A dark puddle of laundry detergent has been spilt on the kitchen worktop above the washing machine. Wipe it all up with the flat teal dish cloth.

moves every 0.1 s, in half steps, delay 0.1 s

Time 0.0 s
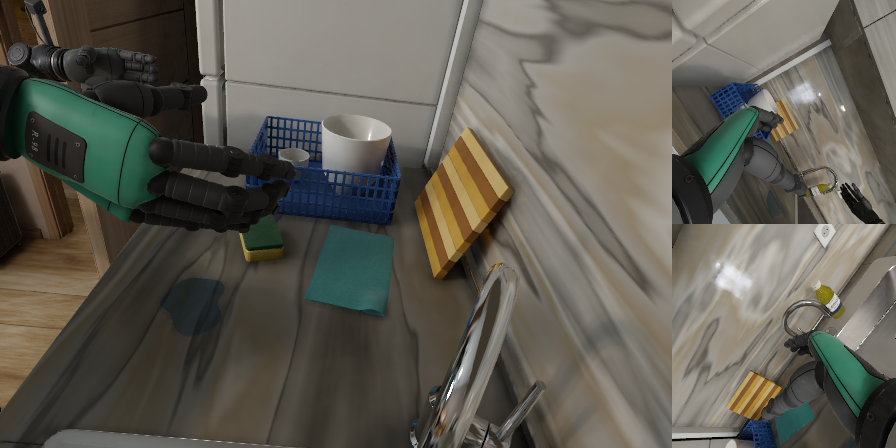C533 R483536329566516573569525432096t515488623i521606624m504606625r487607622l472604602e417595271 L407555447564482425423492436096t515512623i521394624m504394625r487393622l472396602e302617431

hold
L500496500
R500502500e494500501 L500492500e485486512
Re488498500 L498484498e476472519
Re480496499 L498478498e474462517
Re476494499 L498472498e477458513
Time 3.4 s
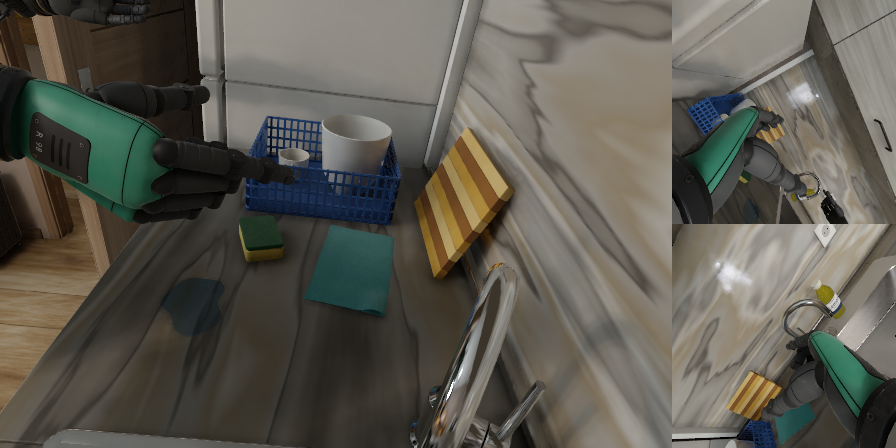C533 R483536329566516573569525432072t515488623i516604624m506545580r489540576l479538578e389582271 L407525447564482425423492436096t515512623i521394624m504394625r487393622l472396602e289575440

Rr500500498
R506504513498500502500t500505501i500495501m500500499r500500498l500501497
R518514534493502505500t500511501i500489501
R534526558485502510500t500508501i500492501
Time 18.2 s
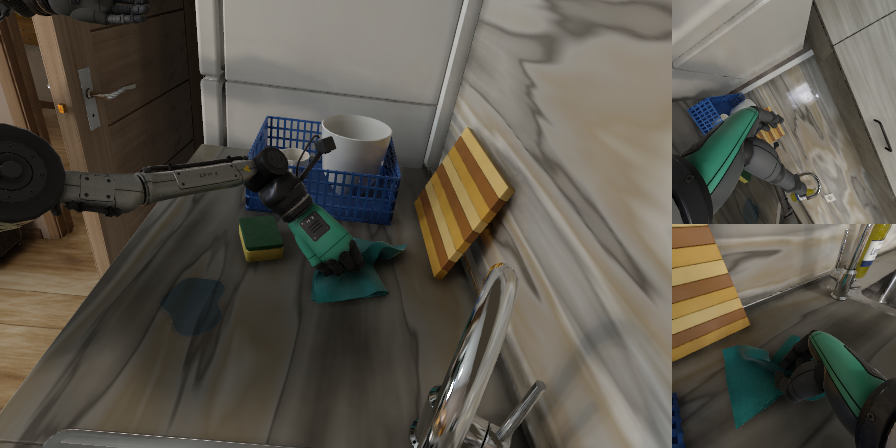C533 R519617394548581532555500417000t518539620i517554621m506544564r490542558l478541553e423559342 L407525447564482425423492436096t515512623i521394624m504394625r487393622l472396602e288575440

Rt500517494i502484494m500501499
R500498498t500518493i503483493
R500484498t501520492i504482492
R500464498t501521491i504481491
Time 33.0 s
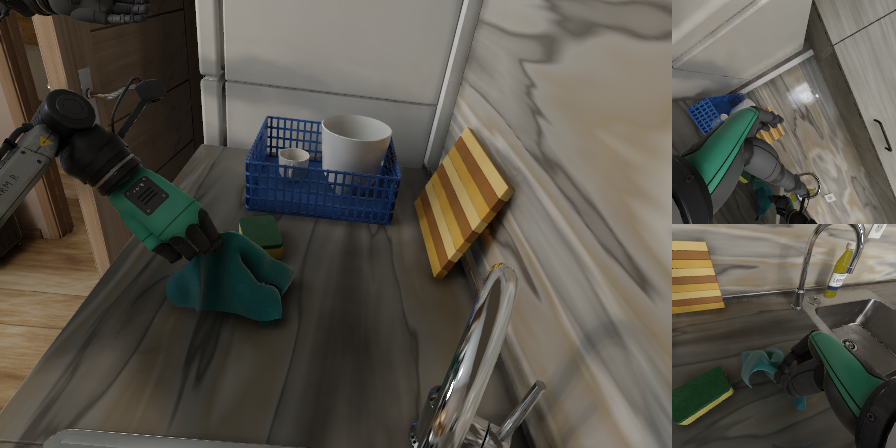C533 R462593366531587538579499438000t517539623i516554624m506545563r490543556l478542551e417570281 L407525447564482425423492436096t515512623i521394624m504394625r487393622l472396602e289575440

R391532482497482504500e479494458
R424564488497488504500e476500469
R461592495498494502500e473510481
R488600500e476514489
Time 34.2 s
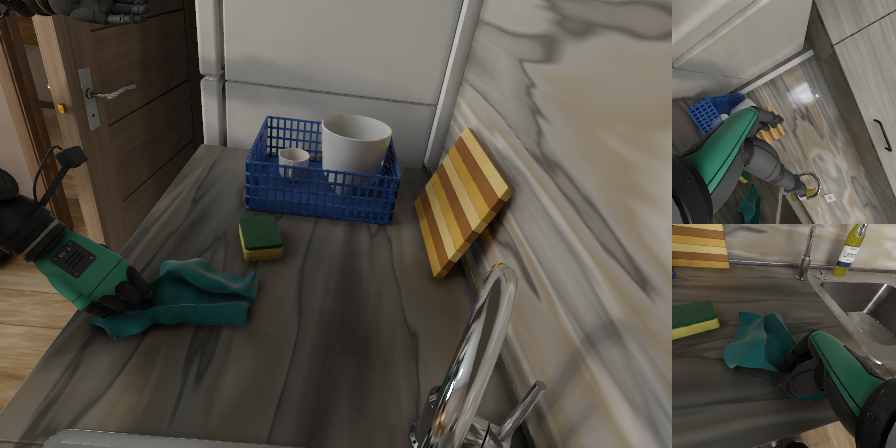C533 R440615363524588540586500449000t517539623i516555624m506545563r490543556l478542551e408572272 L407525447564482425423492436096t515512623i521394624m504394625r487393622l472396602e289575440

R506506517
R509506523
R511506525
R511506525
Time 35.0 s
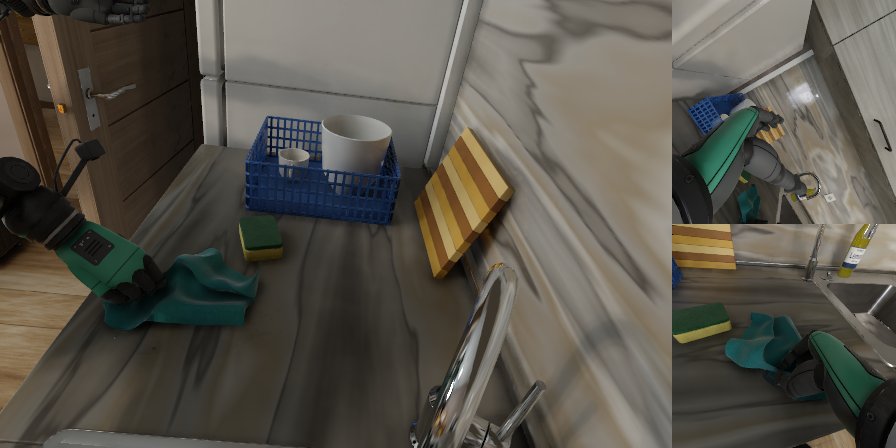C533 R443615369524588540586500449000t517539623i516555624m506545563r490543556l478542551e408576279 L407525447564482425423492436096t515512623i521394624m504394625r487393622l472396602e289575440

R511506525
R511506525
R511506521
R508506515
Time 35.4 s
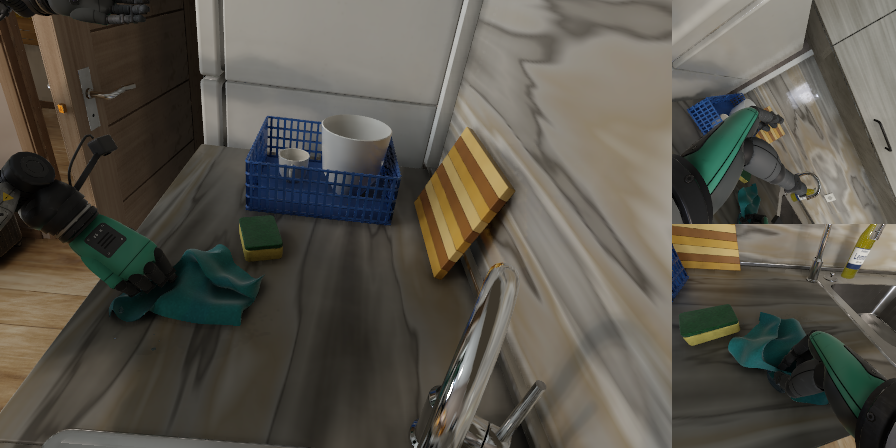C533 R445615374524588540586500449000t517539623i516555624m506545563r490543556l478542551e408579283 L407525447564482425423492436096t515512623i521394624m504394625r487393622l472396602e289575440

hold
hold
R500500502
R500474502e510492503
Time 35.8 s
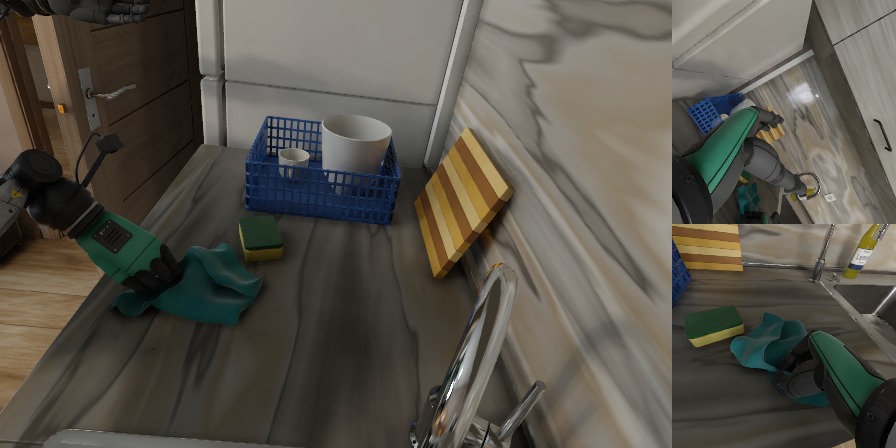C533 R446615376524588540586500449000t517539623i516555624m506545563r490543556l478542551e409579285 L407525447564482425423492436096t515512623i521394624m504394625r487393622l472396602e289575440

R500442502e519488506
R504410499e524486511
R508400499e524488517
R533406504502504500500e528488527
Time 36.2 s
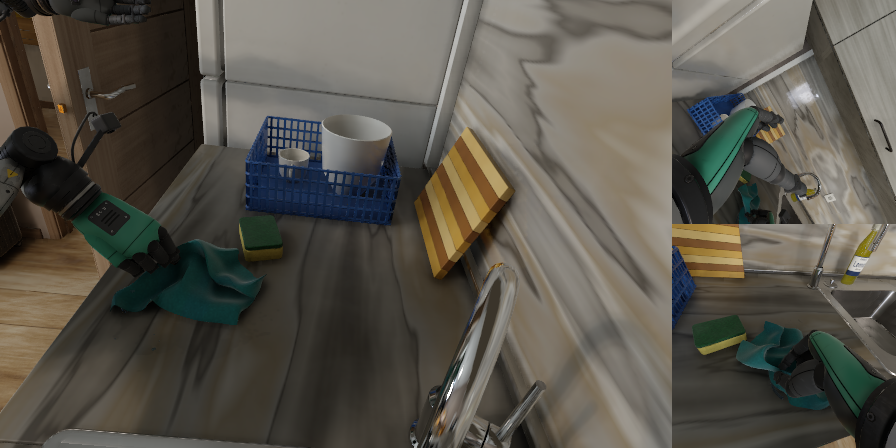C533 R446606376524588540586500449000t517539623i516555624m506545563r490543556l478542551e411577286 L407525447564482425423492436096t515512623i521394624m504394625r487393622l472396602e289575440

R559424507502510500500e528486533
R586452509502514498500e527488535
R600474511504516498500e524488533
R604490511504516498500
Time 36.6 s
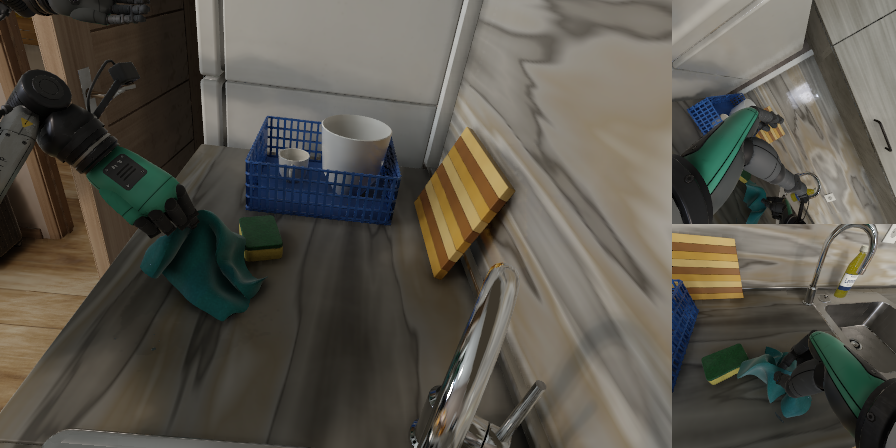C533 R457590377527588539583500444000t517539623i516555624m506545563r490543556l478542551e417575292 L407525447564482425423492436096t515512623i521394624m504394625r487393622l472396602e288575440

R604492511505516495500
R604492511503516496500
R604492511503516496500
R590494509504514498500
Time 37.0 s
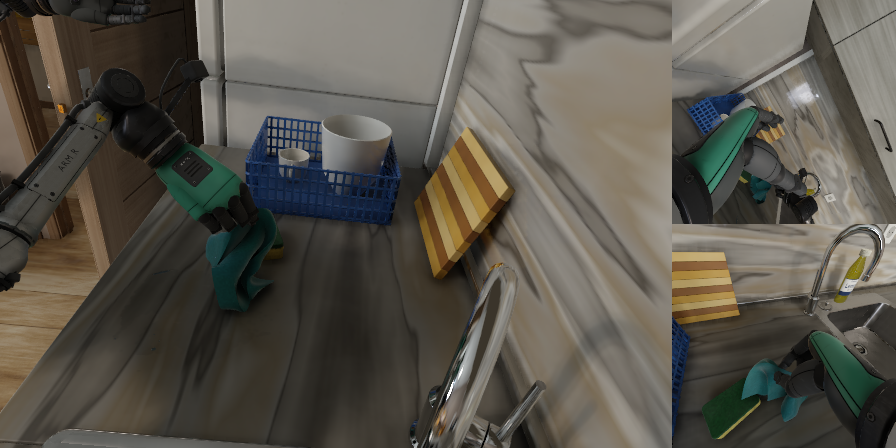C533 R478589379533586538576500435000t517539623i516555624m506545563r490543556l478542551e421573299 L407525447564482425423492436096t515512623i521394624m504394625r487393622l472396602e289575440

R571496507503510496500
R541498505
R514498500502502498500e506492503
hold
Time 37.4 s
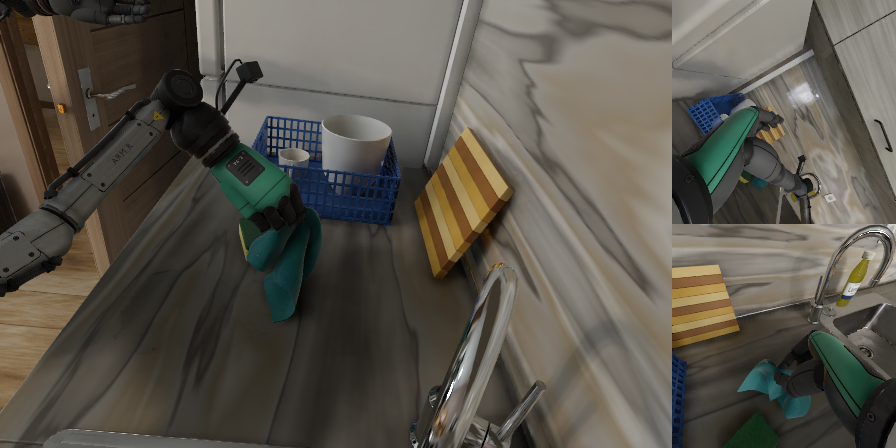C533 R493588380537585537571499430000t517539623i516555624m506545563r490543556l478542551e424571306 L407525447564482425423492436096t515512623i521394624m504394625r487393622l472396602e289575440

hold
R500500500
hold
hold
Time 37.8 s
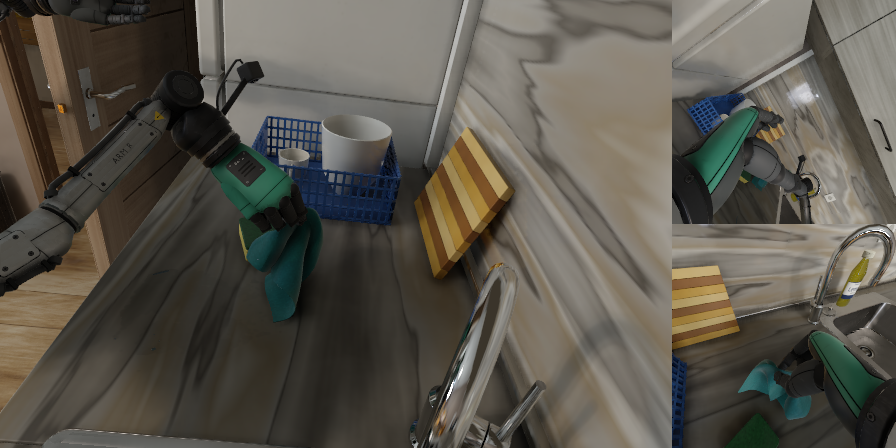C533 R493588380537585537571500430000t517539623i516555624m506545563r490543556l478542551e424570305 L407525447564482425423492436096t515512623i521394624m504394625r487393622l472396602e289575440

hold
hold
hold
hold
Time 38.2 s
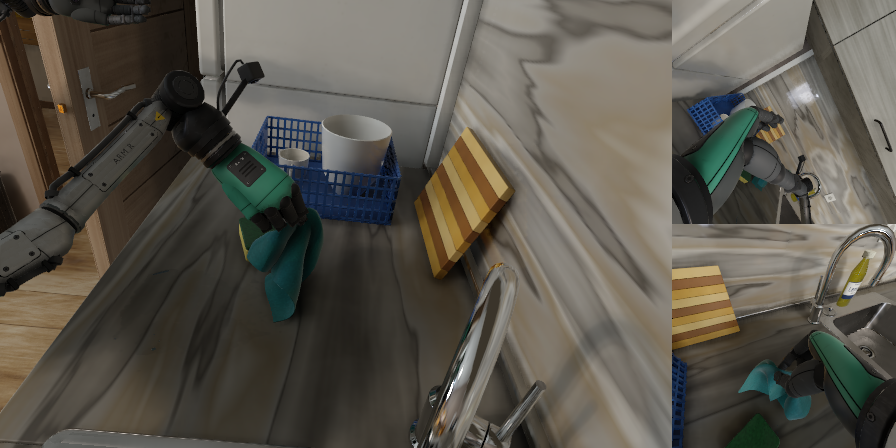C533 R493588380537585537571500430000t517539623i516555624m506545563r490543556l478542551e424570305 L407525447564482425423492436096t515512623i521394624m504394625r487393622l472396602e289575440

hold
hold
hold
hold
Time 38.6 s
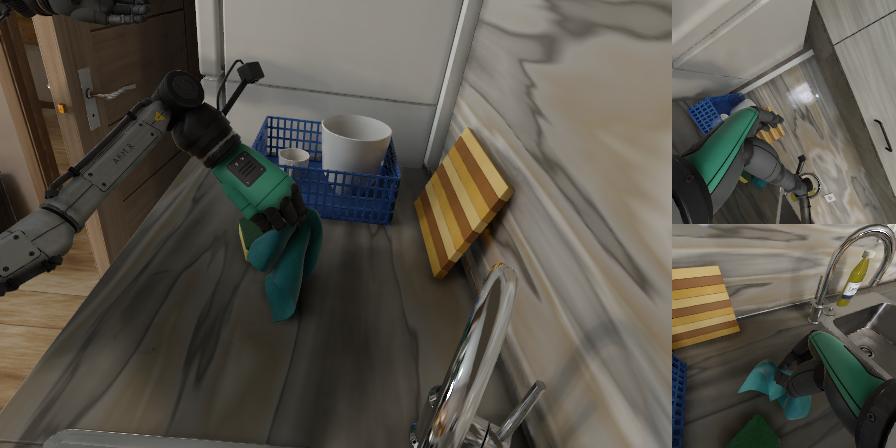C533 R493588380537585537571500430000t517539623i516555624m506545563r490543556l478542551e424570305 L407525447564482425423492436096t515512623i521394624m504394625r487393622l472396602e289575440

hold
hold
hold
hold
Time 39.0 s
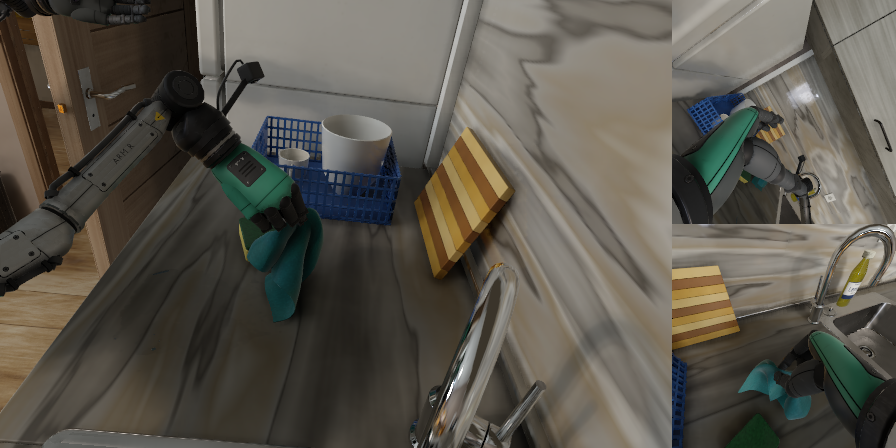C533 R493588380537585537571500430000t517539623i516555624m506545563r490543556l478542551e424570305 L407525447564482425423492436096t515512623i521394624m504394625r487393622l472396602e289575440

hold
hold
hold
R468502500498492500500
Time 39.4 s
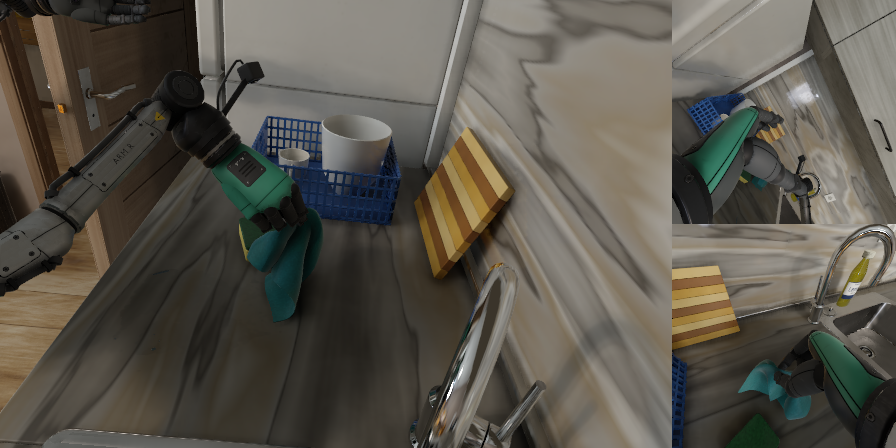C533 R493588380537585537571500430000t517539623i516555624m506545563r490543556l478542551e424570305 L407525447564482425423492436096t515512623i521394624m504394625r487393622l472396602e289575440

R433506498498484500500
R403508498496476502500
R393508498496472502500
R387510498496470502500e482508450
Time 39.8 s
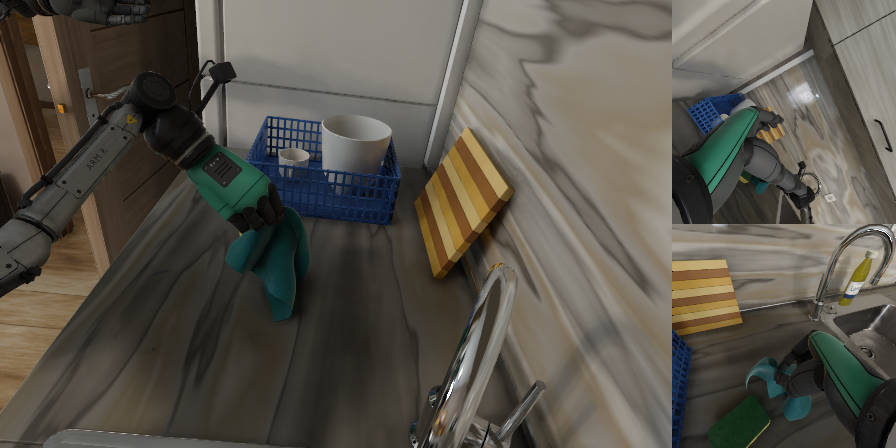C533 R482589380533586539577499437000t517539623i516555624m506545563r490543556l478542551e422572300 L407525447564482425423492436096t515512623i521394624m504394625r487393622l472396602e289575440

R385512501496470502500e484504452
R385512500496470502500
R387516500495470505500
R397530499497472504500
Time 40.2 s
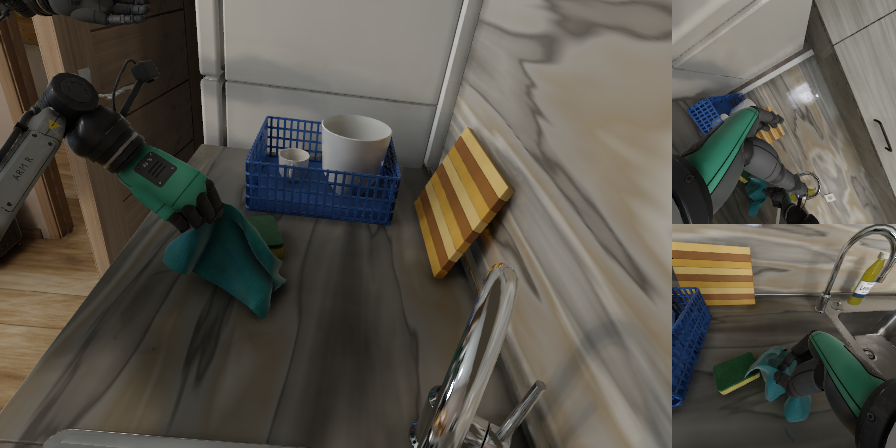C533 R459591381524587543589499453000t517539623i516555624m506545563r490543556l478542551e418574290 L407525447564482425423492436096t515512623i521394624m504394625r487393622l472396602e289575440

R411550499496476502500
R446580501498486502500e476506471
R478600501e479508478
R498598500
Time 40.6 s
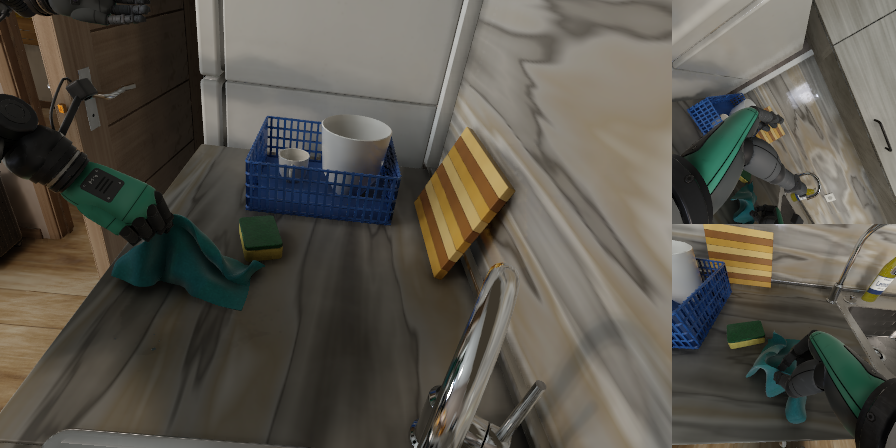C533 R441600381515588545595500468000t517539623i516555624m506545563r490543556l478542551e413575284 L407525447564482425423492436096t515512623i521394624m504394625r487393622l472396602e289575440

R500578500
R500544500
hold
hold
